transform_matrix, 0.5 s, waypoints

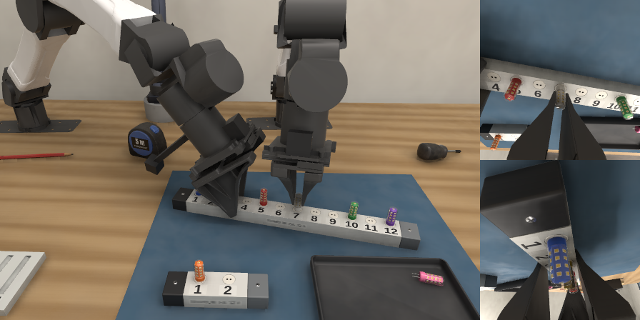R 400 168 819, 17 58 -80, -96 28 0, 35. L 419 264 843, 25 -6 -97, 28 96 1, 11. Camera 848 171 1154, -87 1 -50, 2 100 0
right matrix: -0.223 -0.960 0.169 0.400 -0.766 0.280 0.579 0.168 -0.603 -0.001 -0.798 0.819; gripper: 0.035
left matrix: -0.926 0.280 0.252 0.419 0.273 0.960 -0.063 0.264 -0.259 0.011 -0.966 0.843; gripper: 0.011

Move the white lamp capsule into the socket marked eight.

right matrix: -0.223 -0.960 0.170 0.400 -0.767 0.280 0.577 0.168 -0.602 -0.002 -0.799 0.819; gripper: 0.024
left matrix: -0.919 0.280 0.277 0.428 0.274 0.960 -0.061 0.284 -0.283 0.020 -0.959 0.862; gripper: 0.007
